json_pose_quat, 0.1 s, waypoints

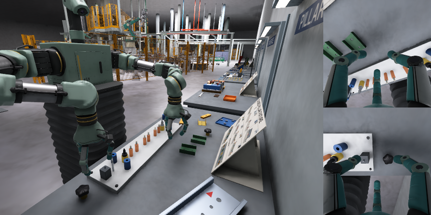R 376 -257 133, 0 0 -100, -51 -86 0, 85, tips 0 -51 147, 44 25 146, -44 25 146. L 535 64 134, 0 0 -100, 4 -100 0, 57, tips 0 36 147, 32 -18 147, -32 -19 147. Base. Camera 801 -543 492, -45 83 -33, 88 48 1
{"right": {"position": [0.376, -0.257, 0.133], "rotation": [0.001, 0.965, -0.262, -0.002], "gripper": 0.085, "thumb": [0.000, -0.051, 0.147], "index": [0.044, 0.025, 0.146], "middle": [-0.044, 0.025, 0.146]}, "left": {"position": [0.535, 0.064, 0.134], "rotation": [0.000, -1.000, -0.019, 0.000], "gripper": 0.057, "thumb": [0.000, 0.036, 0.147], "index": [0.032, -0.018, 0.147], "middle": [-0.032, -0.019, 0.147]}, "base": [0.000, 0.000, 0.000]}

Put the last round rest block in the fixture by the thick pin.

{"right": {"position": [0.376, -0.256, 0.133], "rotation": [0.001, 0.966, -0.259, -0.001], "gripper": 0.086, "index": [0.044, 0.026, 0.146]}, "left": {"position": [0.535, 0.063, 0.135], "rotation": [-0.003, -1.000, -0.019, 0.000], "thumb": [0.000, 0.038, 0.147]}, "base": [-0.014, -0.005, 0.143]}
